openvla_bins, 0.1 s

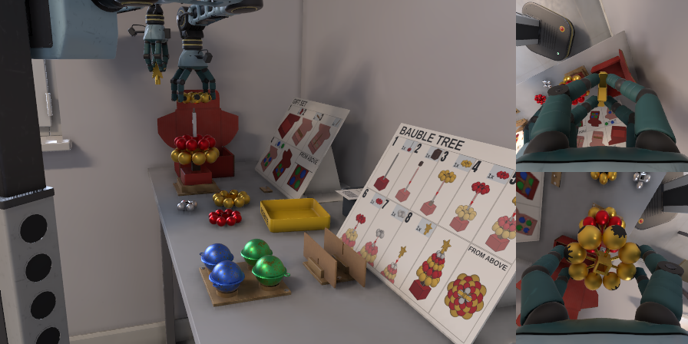R -193 -229 1354, -1 97 25, -75 16 -64, 97, tips 19 -56 131, 19 57 132, -19 57 131, -19 -56 132. L -333 -345 1483, -1 97 24, 13 -24 96, 5, tips 19 12 130, 19 -9 130, -19 -11 130, -19 10 130. Base. Camera 1168, 0 -97 -25

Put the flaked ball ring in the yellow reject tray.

133 129 124 128 126 128 188 128 128 128 128 128 128 128 128 128 128 128 128 128 128 128 128 128 128 0 128 128 128 128 128 128 128 128 128 128 128 128 128 128 128
